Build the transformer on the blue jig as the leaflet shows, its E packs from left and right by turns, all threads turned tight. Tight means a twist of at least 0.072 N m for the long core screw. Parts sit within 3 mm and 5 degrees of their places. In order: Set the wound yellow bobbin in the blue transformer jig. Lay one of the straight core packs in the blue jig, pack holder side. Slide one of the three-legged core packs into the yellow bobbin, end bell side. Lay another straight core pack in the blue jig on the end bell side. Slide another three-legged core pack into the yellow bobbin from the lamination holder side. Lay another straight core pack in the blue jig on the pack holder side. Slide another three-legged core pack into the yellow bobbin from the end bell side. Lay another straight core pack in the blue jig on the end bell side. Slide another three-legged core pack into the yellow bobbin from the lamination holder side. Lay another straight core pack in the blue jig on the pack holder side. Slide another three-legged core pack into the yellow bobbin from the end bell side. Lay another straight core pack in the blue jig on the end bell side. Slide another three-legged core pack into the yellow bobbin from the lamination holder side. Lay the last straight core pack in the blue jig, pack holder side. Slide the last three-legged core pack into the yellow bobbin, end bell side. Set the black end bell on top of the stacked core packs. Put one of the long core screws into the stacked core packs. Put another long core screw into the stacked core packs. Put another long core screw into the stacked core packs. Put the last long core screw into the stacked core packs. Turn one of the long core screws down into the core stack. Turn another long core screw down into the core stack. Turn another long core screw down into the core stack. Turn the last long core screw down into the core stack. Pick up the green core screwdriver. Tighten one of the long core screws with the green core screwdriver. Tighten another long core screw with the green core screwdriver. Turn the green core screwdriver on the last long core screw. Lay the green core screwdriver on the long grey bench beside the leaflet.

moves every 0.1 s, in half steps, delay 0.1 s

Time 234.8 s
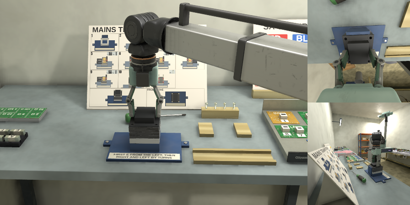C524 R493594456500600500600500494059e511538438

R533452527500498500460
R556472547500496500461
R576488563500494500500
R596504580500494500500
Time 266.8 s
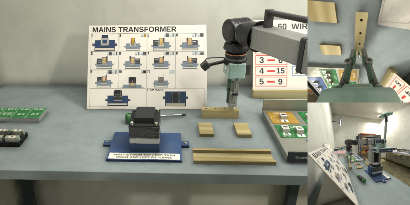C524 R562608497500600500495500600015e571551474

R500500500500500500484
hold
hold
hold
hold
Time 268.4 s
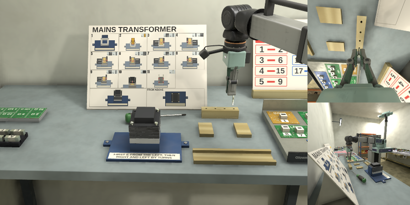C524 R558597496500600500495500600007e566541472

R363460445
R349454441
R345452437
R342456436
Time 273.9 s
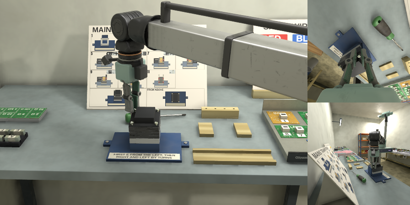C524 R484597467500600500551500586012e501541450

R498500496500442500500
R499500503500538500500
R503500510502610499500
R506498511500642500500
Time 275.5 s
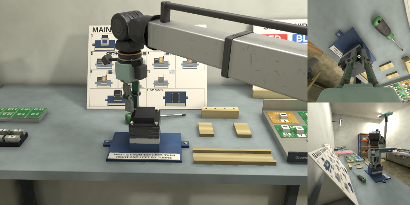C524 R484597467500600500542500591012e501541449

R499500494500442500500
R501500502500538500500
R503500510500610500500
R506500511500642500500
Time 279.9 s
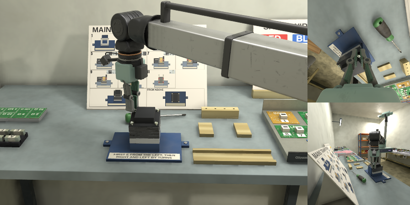C524 R484597468500600500573500568007e502541450

R512500505500656500500
R511500503500640500510
R505500502500558500505
R497500499500464500500
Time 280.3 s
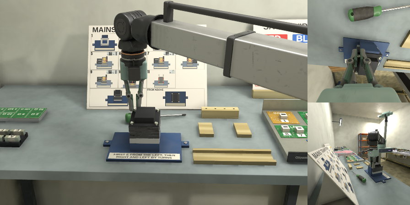C524 R486597469500600500600500501008e503541450

R490500499500390500500
R488500495500358500500
R489500492500346500500
R491500491502344499500
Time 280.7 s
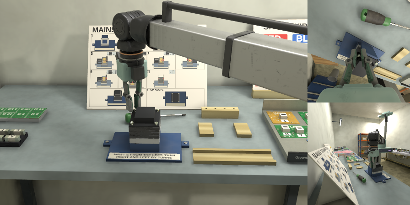C524 R484597468500600500577500564012e502541450

R494500489502344499500
R494500489500360500487
R497500495500442500500
R501500502500536500500
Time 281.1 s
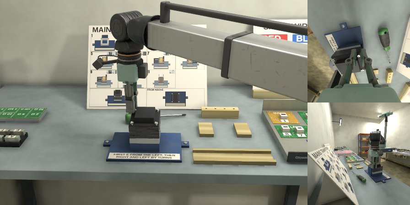C524 R483597466500600500513500599012e501541448

R505500509500610500500
R506500511500642500500
R508500511500652500500
R511500508500656500500
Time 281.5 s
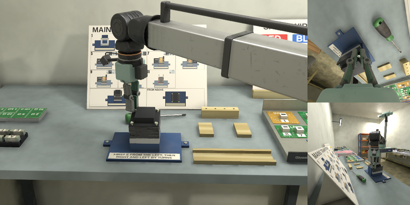C524 R484597468500600500573500568007e501541450

R512500505500658500500
R511500503500642500510
R504500500500558500505
R497500499500462500500
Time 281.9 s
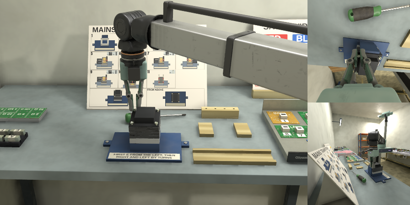C524 R486597469500600500600500502008e503541450

R492500498500390500500
R489500497500358500500
R489500492500346500500
R491500491500344500500
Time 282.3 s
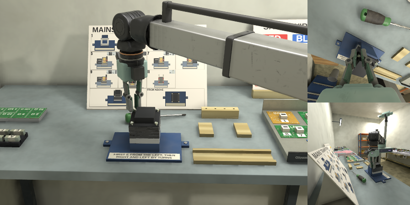C524 R484597468500600500577500564012e502541450

R493500488500342500500
R496500489500360500487
R497500495500442500500
R500500504500538500500
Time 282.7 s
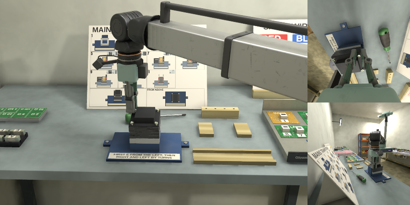C524 R483597466500600500515500599010e501541449

R503500510500610500500
R506500511500642500500
R508500510500652500500
R509500509500656500500
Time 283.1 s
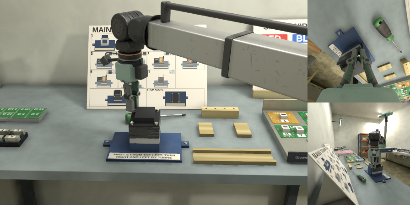C524 R484597468500600500573500568007e502541450

R512500505500658500500
R511500503500650500500
R508500502500608500500
hold
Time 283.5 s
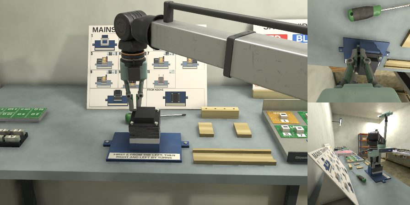C524 R486597468500600500600500500007e503541450

hold
hold
R500500500500502500500
hold
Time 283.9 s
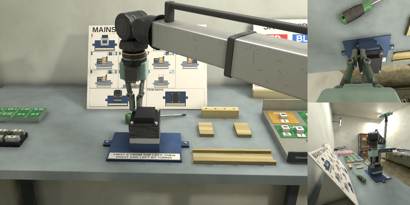C524 R486597468500600500599500483007e504541450

hold
hold
R496500500500450500510
R491500500500400500505
R487500498500362500500
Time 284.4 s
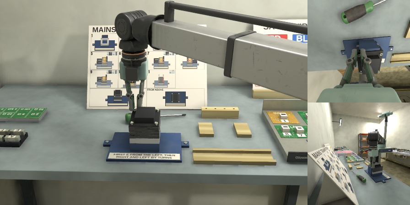C524 R486597468500600500600500496016e504541450

R488500495500350500500
R489500492502346499500
R491500491502344499500
R494500489500342500500
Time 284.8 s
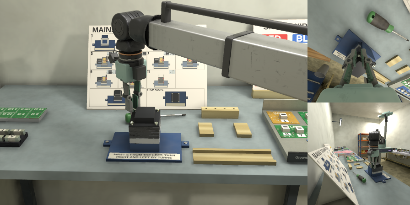C524 R484597467500600500561500579012e501541449

R497500490500358500487
R500500496500442500500
R500500504500538500500
R503500510500610500500
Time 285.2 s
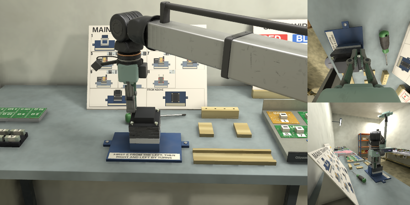C524 R483597467500600500521500598007e501541448

R506500511500642500500
R508500510500652500500
R511500508500656500500
R512500505500656500500
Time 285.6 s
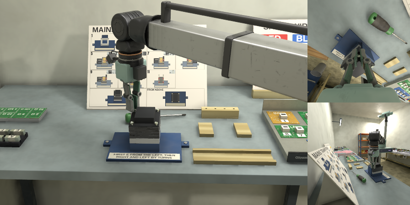C524 R485597468500600500586500551007e502541450

R511500503500642500510
R505500502500558500505
R496500500500462500500
R490500499500390500500
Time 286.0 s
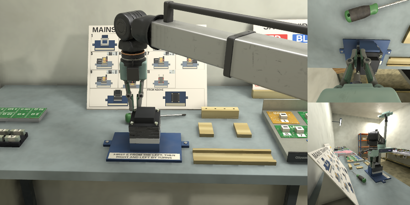C524 R486597469500600500600500509012e503541450

R488500495500358500500
R489500492500348500500
R492500490500344500500
R494500489500342500500
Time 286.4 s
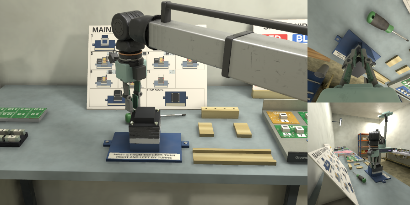C524 R484597468500600500561500579012e501541450

R496500489500358500487
R497500495500442500500
R499500503500538500500
R503500510500610500500
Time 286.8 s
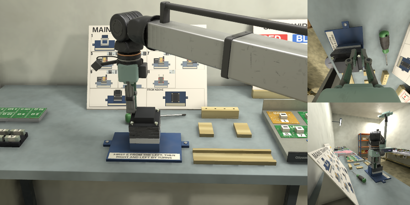C524 R483597466500600500521500598012e501541449

R507500512500642500500
R510500510500652500500
R511500508500656500500
R512500505500658500500
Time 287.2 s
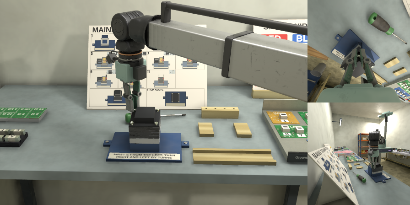C524 R484597468500600500580500560007e502541450

R511500503500642500505
R504500500500558500500
R497500499500462500500
R490500499500390500500
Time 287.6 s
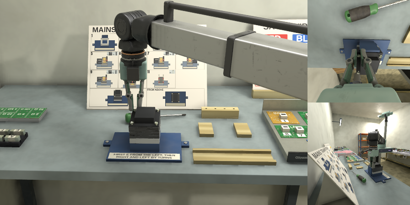C524 R486597468500600500600500503013e503541450

R488500495500358500500
R489500492500346500500
R491500491500344500500
R494500489500342500500
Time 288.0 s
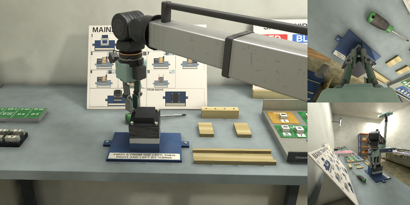C524 R484597467500600500561500579012e501541450

R496500489500360500487
R499500494500442500500
R499500503500538500500
R503500510500610500500
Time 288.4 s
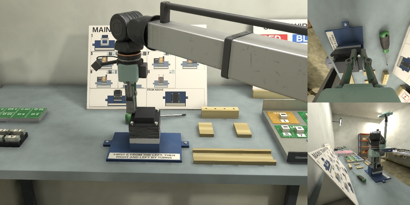C524 R483597467500600500521500598008e501541449

R506500511502642499500
R508500510502652499500
R509500509500656500500
R512500505500656500500
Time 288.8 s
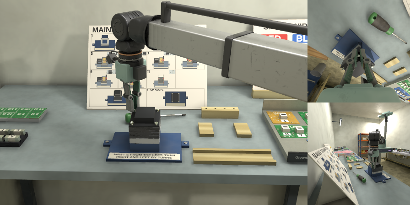C524 R485597468500600500586500551007e502541450

R511500503500650500500
R508500502500608500500
R505500502500560500500
hold
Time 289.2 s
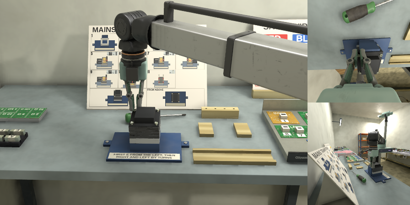C524 R486597468500600500599500486007e503541450

hold
hold
hold
R496500500500450500510
R491500500500400500505
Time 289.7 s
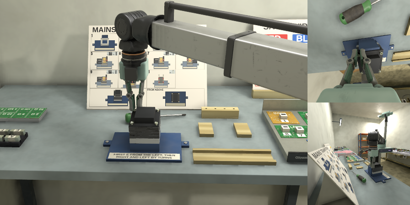C524 R486597468500600500599500483007e503541450

R487500498500362500500
R488500495500350500500
R489500492500346500500
R491500491500344500500
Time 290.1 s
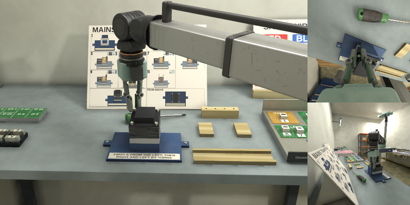C524 R485597468500600500589500546012e502541450

R494500489500342500500
R496500489500358500487
R499500494500442500500
R502500504500538500500
